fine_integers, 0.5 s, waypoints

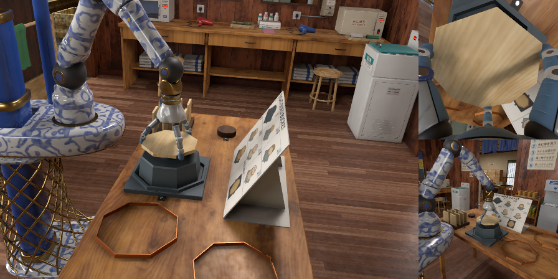R 419 -200 120, 1 0 -100, 99 -16 1, 142, tips 0 -95 138, 80 46 140, -80 46 140. Base. Camera 451 -1262 684, 8 89 -45, 100 -6 5
41896,-20037,11989,23849,20340,46,14210,0,-9540,13766,8049,4568,13958,-8043,4566,13953,0,0,0

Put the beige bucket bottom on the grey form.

42043,-19996,11134,24010,20289,163,14210,0,-7235,14662,5594,2774,14908,-5641,2758,14856,-4,-5,1
